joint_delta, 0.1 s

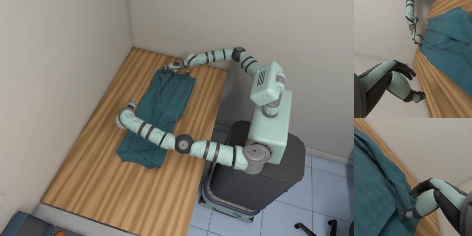R joints 65 69 -58 84 62 -37 48, 687 -321 861, 30 5 -95, 94 16 31, 40, tips 13 13 105, 18 65 105, 4 65 105. L joints 95 30 -36 21 127 -81 -73, 756 125 982, 46 -19 -86, 2 98 -21, 44, tips 13 -11 105, 18 -67 105, 3 -68 106. Torso joints 177. Base. Camera 308 770 2061, 14 -54 -83, -94 -33 5

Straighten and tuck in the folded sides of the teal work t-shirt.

R518467493478508497480505t498495500i499500500m500500500 L502499500496501499498500t500500500i500500500m500500500 B500500484
